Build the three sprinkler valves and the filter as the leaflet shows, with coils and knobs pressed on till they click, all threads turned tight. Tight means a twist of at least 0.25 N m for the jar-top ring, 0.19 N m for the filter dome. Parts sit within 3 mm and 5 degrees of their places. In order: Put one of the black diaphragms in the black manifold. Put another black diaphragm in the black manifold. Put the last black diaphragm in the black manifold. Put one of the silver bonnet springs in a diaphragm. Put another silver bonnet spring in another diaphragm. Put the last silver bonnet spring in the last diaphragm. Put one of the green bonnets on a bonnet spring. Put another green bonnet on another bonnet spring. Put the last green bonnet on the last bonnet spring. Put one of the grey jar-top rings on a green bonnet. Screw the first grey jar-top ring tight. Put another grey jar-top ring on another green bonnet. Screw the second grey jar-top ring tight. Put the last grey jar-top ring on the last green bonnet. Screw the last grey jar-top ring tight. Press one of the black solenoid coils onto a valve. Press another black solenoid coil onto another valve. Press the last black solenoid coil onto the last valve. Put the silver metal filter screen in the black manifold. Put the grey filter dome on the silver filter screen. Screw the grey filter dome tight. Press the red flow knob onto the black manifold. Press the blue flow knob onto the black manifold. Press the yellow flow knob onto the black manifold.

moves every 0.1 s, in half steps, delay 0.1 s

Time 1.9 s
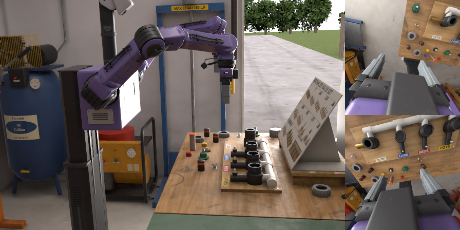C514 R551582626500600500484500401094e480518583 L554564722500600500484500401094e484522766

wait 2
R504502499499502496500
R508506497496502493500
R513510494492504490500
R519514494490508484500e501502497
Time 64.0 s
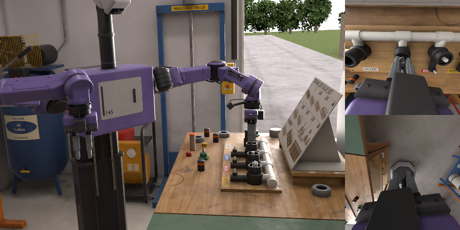C514 R429599519500600500401500483023e347552534 L576623619500600500467500406018e551561699

L500514500
L500512500
hold
hold
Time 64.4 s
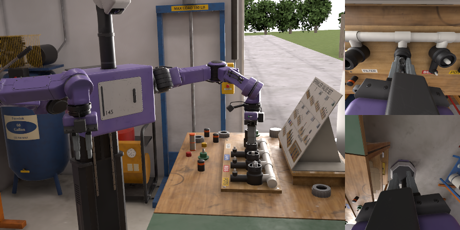C514 R429599519500600500401500483023e347552534 L576625619500600500467500406018e551561699

hold
L500500500500500500512
L500496500
L501484502
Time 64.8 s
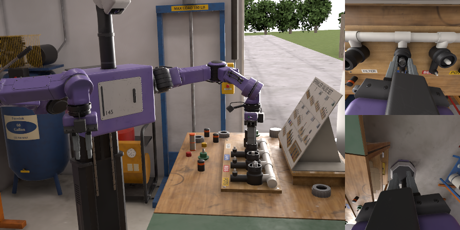C514 R429599519500600500401500483023e347552534 L576625619500600500467500406030e551561699

L506470504
L522458516499496496500
L542452530497494492513
L557448555496492489500
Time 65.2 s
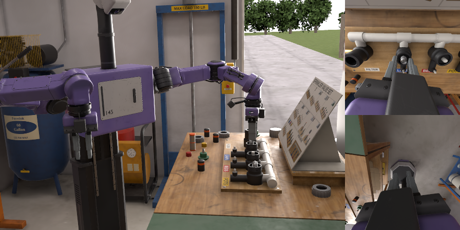C514 R429599519500600500401500483023e347552534 L578620621501600499468500405042e551561700

L564444575495490487500
L563448592497490486500
L560456602497490484500
L558466607497490484500
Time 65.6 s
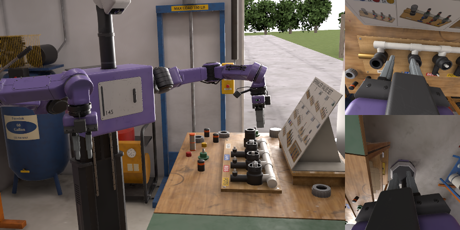C514 R429599519500600500401500483023e347552534 L589611634509600497473499404043e546563709

L559474609497490484500
L561484610499490485500
L567494608499490485500
L576504603499488484500
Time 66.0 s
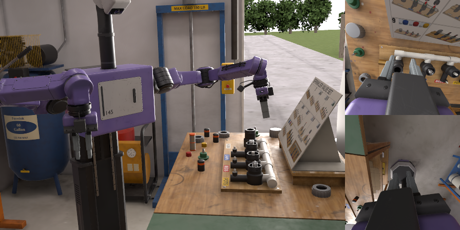C514 R429599519500600500401500483023e347552534 L600606653518598495479499402043e538570719

L582514597499488484500
L589526588499490484500
L596536577499490484500
L604544562499490484500
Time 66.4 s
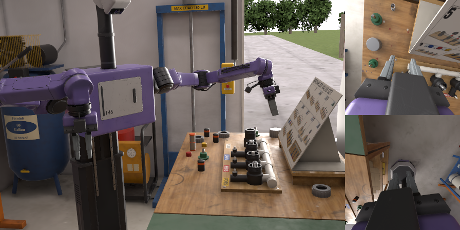C514 R429599519500600500401500483023e347552534 L614609670528596495486499401043e534574722

L608550550500490483500
L611556534500490483500
L612560523500490483500
L611562510500490481500
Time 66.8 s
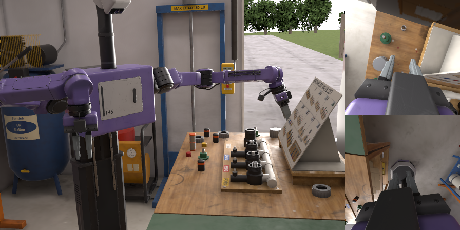C514 R429599519500600500401500483023e347552534 L633619679536593497492500400043e538572719

L609562505500490481500
L601558499500490483500
L591550494500492483500
L575540491499494485500
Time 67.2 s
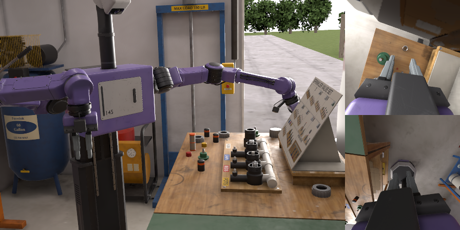C514 R429599519500600500401500483023e347552534 L652630680544590499498500400043e548564706

L558532491500496487500
L535518492
L517508494501498496500
hold
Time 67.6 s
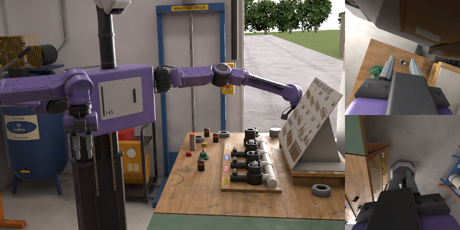C514 R429599519500600500401500483023e347552534 L661635679549587501501500400043e554565692

hold
hold
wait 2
L499500498
L499500498
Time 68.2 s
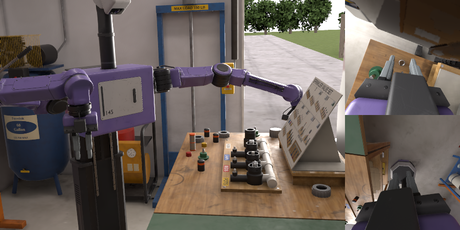C514 R429599519500600500401500483023e347552534 L662635678550587501501500400043e554565691

hold
hold
L502510499
L502518499
L502524499
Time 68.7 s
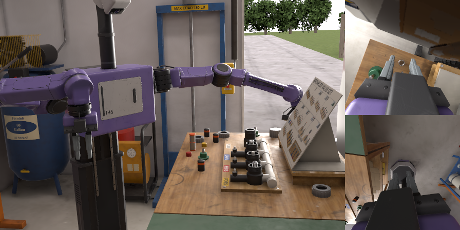C514 R429599519500600500401500483023e347552534 L662635678550587501501500400043e554565690

L500524500
L500520500
L500514500
L500508500
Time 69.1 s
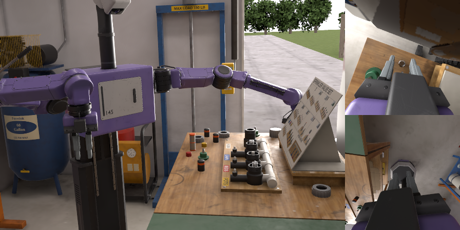C514 R429599519500600500401500483023e347552534 L662639678550587501501500400043e555567688

hold
hold
L499500498500500500460
L497500499500500500460
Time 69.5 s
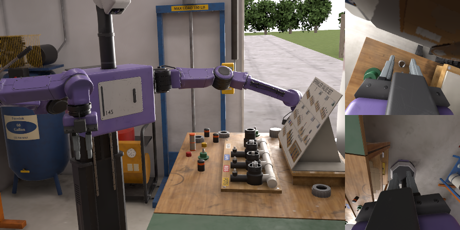C514 R429599519500600500401500483023e347552534 L662640678550587501501500400043e555568688

L500500500500500500469
hold
L500500500
hold
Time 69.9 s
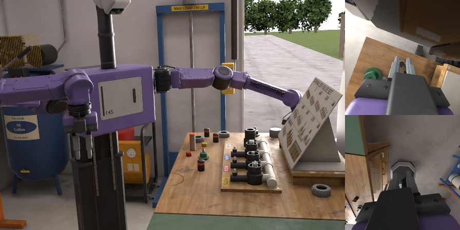C514 R429599519500600500401500483023e347552534 L662641678550587501501500400018e555568687

hold
hold
hold
L496484501
L491470505
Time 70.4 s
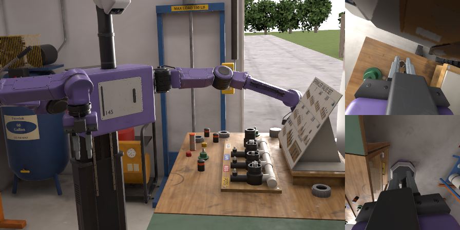C514 R429599519500600500401500483023e347552534 L662641678550587501501500400018e555568688

L470452510500504500500
L444446517
L419440515498508501500
L403434508498508501500
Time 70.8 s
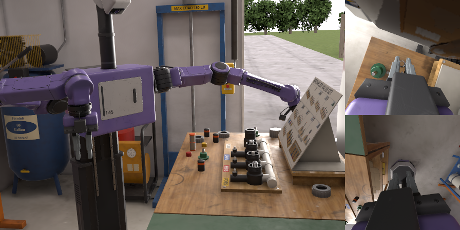C514 R429599519500600500401500483023e347552534 L657634679550587501500501400018e551563699

L397432495498510501500e424566606
L397430483500508500500
L397436470503508501500
L397442457503508501500
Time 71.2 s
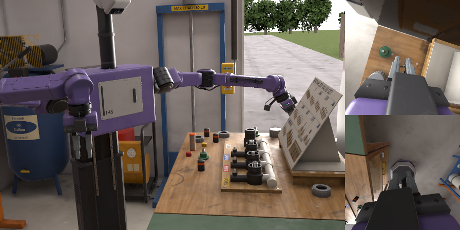C514 R429599520500600500401500483023e347551534 L640622679550586496494499400018e537573719

L400454441501508502500
L404466429501508502500
L411478414501510502500
L416486404501510502500
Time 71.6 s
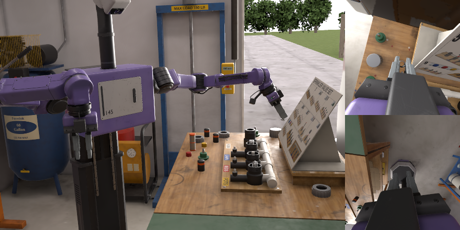C514 R429599519500600500401500483023e347551534 L622613670551586495490500401018e530578725

L424492395501510502500
L429496391501508502500
L432504388501510502500
L436508387499510503500
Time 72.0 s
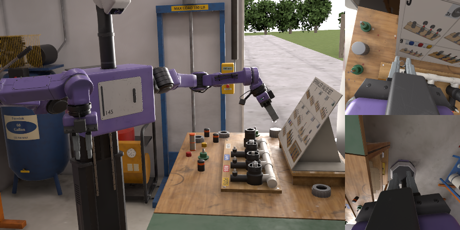C514 R429599519500600500401500483023e347551534 L608610652550586492484501401018e532575724

L439512385499510503500
L443512384499508503500
L443514384500510500500
L445514383500510500500
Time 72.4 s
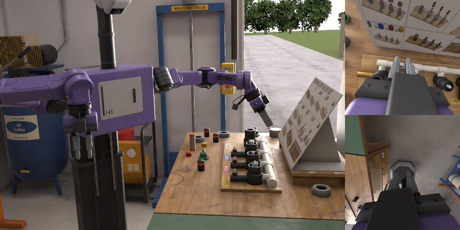C514 R429599519500600500401500483023e347551534 L597612632549587490479500402018e541568716

L444518386500510500500
L444518386498508501500
L443518389498510501500
L441516391498510501500
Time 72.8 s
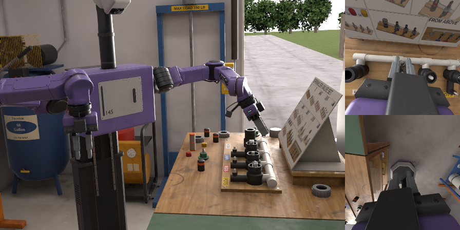C514 R429599519500600500401500483023e347551534 L587615611549587488474501403018e550560701

L442512404498508501500
L444510418498508501500e516480416
L453504438
L464502457
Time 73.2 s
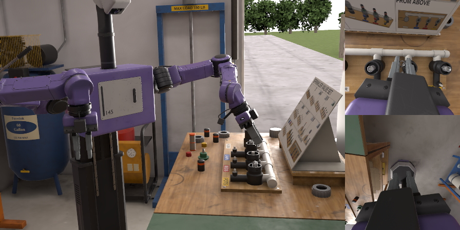C514 R429599519500600500401500483023e347551534 L577618593548587485469500405018e555553684

L480500477500502500500
L490500491500502500500
hold
hold
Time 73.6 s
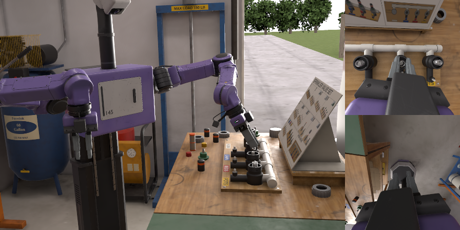C514 R429599519500600500401500483023e347552534 L572618588547587484467500405018e555552678

hold
hold
hold
L501500502
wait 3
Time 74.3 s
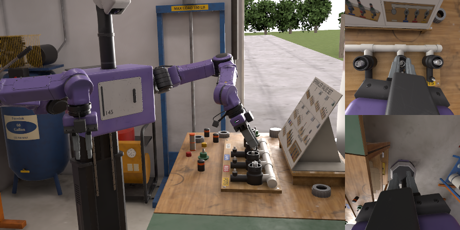C514 R429599519500600500401500483023e347552534 L572618588547587484467500406018e555552678

hold
L500502500
L500506500
L500510500
L500512500
L500514500
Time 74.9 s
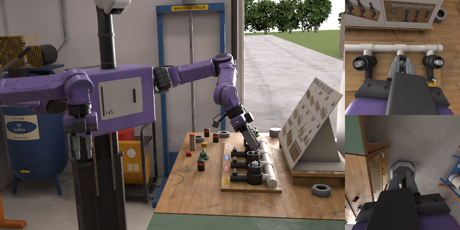C514 R429599519500600500401500483023e347552534 L572619588547587484467500406018e555552678

L498514501
L498514501
L500512500
L500512500
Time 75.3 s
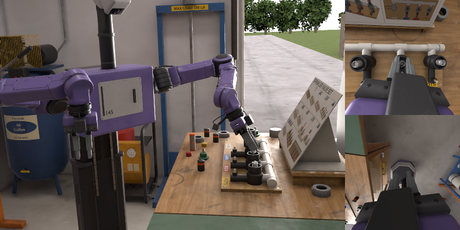C514 R429599519500600500401500483023e347552534 L572621588547587484467500406018e556553677

L500512500
L500512500
hold
hold
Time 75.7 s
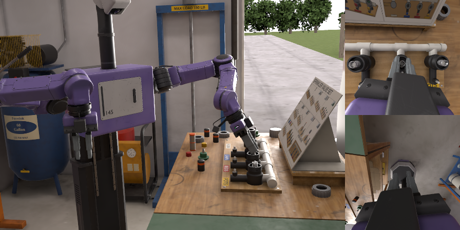C514 R429599519500600500401500483023e347552534 L572624588547587484467500406018e556553677

L500500500
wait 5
L500500500500500500512
hold
hold
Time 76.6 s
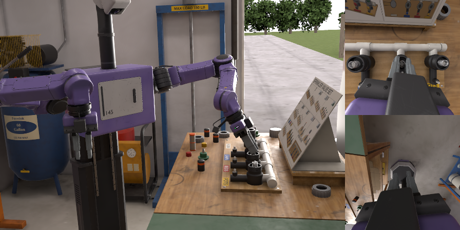C514 R429599519500600500401500483023e347552534 L572624588547587484467500406029e556553677

hold
L500494500
L501480502
L501464510501500502500
L507450532502496506500
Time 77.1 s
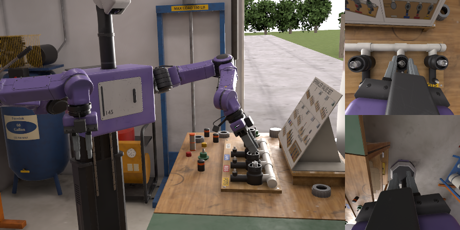C514 R429599519500600500401500483023e347552534 L572622588547587484467500406030e556553677

L513446561503494509525
L521452592505492513500
L526462612505490515500
L528474624505488515500
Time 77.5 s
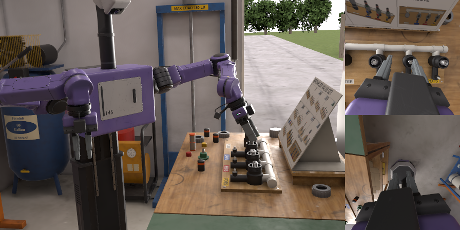C514 R429599519500600500401500483023e347552534 L575613599543589487470500405055e554552687

L528484626505488515500
L526492626505488515500
L528498626505490515500
L527502628505490515500
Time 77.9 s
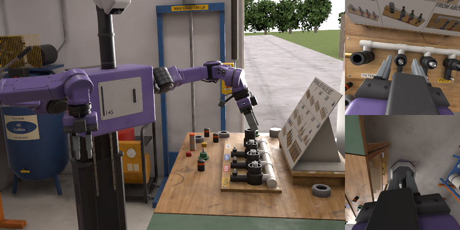C514 R429599519500600500401500483023e347552534 L580610621535593491477499403055e547561707

L529506627505488515500
L530510629505488515500e440554561
L529512627503488516500e440550552
L529516627503488516500
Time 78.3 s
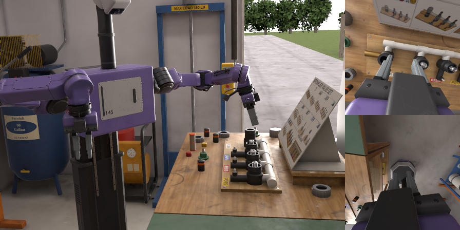C514 R429599519500600500401500483023e347552534 L585611644527596495483499402055e537574720

L529520627503488516500
L528524626505488515500
L526528626505490515500
L526532624503490516500
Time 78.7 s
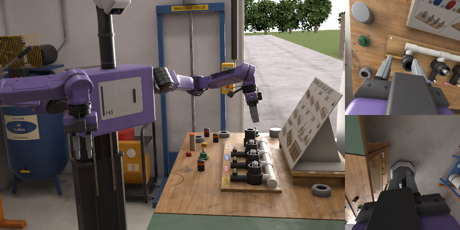C514 R429599519500600500401500483023e347552534 L590614666518598497489499401055e527581727

L526538624503490516500
L526544620501488516500e475522508
L524546614503488516500e482520504
L522546600503490514500
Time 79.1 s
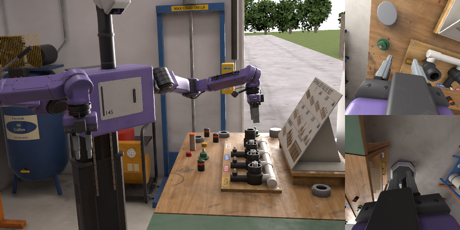C514 R429599519500600500401500483023e347552534 L594621687508600499496499400055e520585730

L518544585502492512500
L513538563501494508500
L509530545
L505518526501498502500
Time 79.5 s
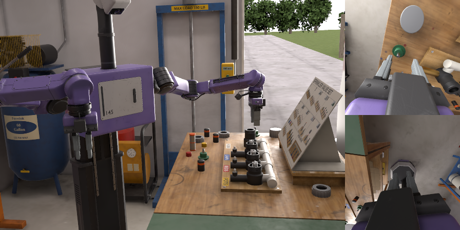C514 R429599519500600500401500483023e347552534 L597629701500600499500499400055e519587730

hold
hold
hold
L499516498
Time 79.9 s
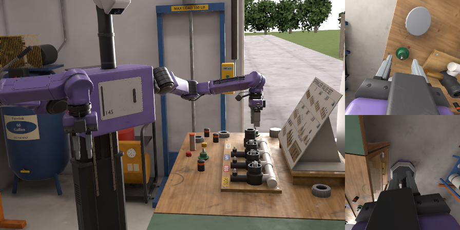C514 R429599519500600500401500483023e347552534 L598630704500600500501500400055e519588730

L499532498502498499500
L500546500e496518495
L500548500e496520495
L500540500e496518495
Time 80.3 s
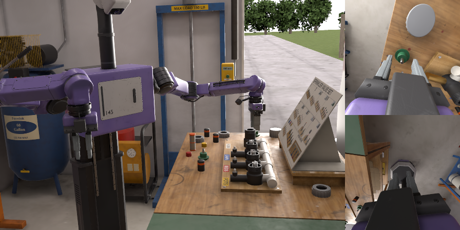C514 R429599519500600500401500483023e347552534 L598636704500600500502500400055e519589730

L500528500
L500514500
hold
hold
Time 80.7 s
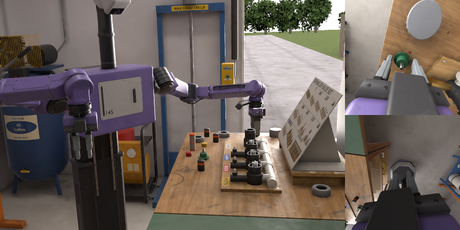C514 R429599519500600500401500483023e347552534 L598641704500600500502500400055e518591729

L500500500500500500460
L500500500500500500460
L500500500500500500460
L500500500500500500471
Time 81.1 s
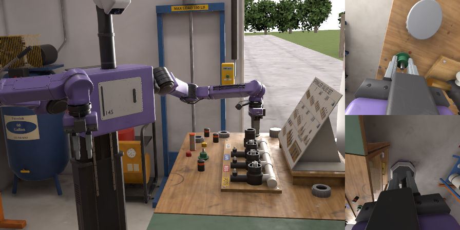C514 R429599519500600500401500483023e347552534 L598641704500600500502500400029e518591729

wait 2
L499484498
L497466491500502500500
L491446467500506500500
L484434440500510500500
